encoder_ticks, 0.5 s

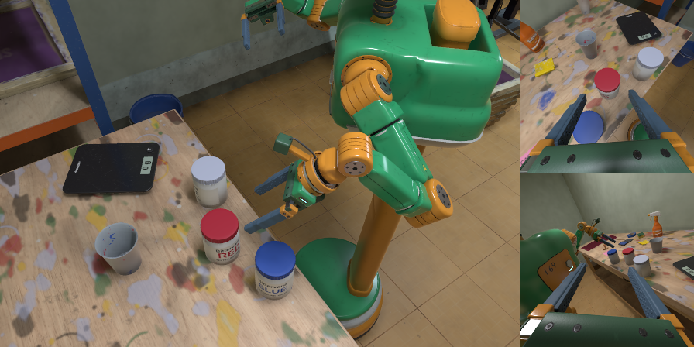R joints 33 45 -10 101 -46 90 -31, 303 -79 272, -20 97 -14, 89 12 -44, 80. L joints -48 34 91 142 -89 91 -5, 244 357 177, 66 -1 -75, -3 -100 -1, 80. Torso joints 847. Camera 160 806 791, 11 -65 -75, -99 -17 0
2426,2565,1937,3192,1528,3072,1697,80,1505,2436,3083,3664,1038,3085,1987,80,847

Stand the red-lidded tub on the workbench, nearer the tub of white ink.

done
